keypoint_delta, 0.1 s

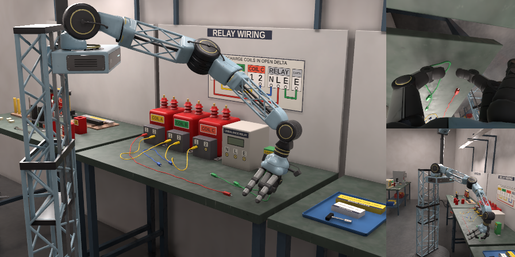R 289 732 1825, -29 96 3, -59 -15 -79, 22, tips 0 -24 158, 30 124 157, 0 21 160, -30 123 159. Base. Camera 763, 0 24 97, 100 0 0

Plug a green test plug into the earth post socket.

R500493500503501504498500497t500501500i500500500m500500500r500502498 B500500500
